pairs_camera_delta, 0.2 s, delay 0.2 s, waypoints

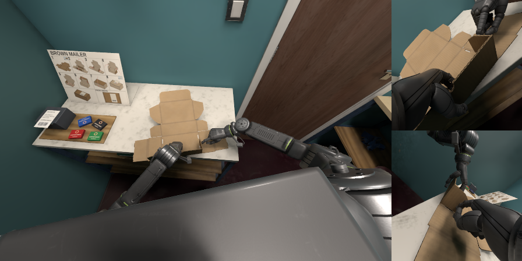R 80 67 722, -30 51 80, -95 -15 -27, 0, tips 27 66 79, 25 91 102, 5 34 53, -8 32 49, -19 32 46. L -85 121 684, 0 58 81, -6 81 -58, 36, tips 13 -17 104, 18 -70 105, 3 -63 105, -10 -59 102, -23 -61 92. Base. Camera 669, 0 -51 -86

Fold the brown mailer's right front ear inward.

R: position x=-49 y=+30 z=-15 rotation rx=-4.1 ry=-2.9 rz=-5.6 thumb thumb_x=+1 thumb_y=+1 thumb_z=+0 index index_x=+0 index_y=+1 index_z=+0 middle middle_x=+0 middle_y=+0 middle_z=+0 ring ring_x=+0 ring_y=+0 ring_z=+0 little little_x=+0 little_y=+0 little_z=+1 | L: position x=-2 y=+7 z=+5 rotation rx=-1.5 ry=-0.6 rz=+0.1 grip=-3 thumb thumb_x=+0 thumb_y=-2 thumb_z=+0 index index_x=-1 index_y=+5 index_z=+0 middle middle_x=+0 middle_y=+0 middle_z=+0 ring ring_x=+0 ring_y=-1 ring_z=+0 little little_x=+0 little_y=+0 little_z=+0 | base forward=+0 left=+0 turn_left=+0.0
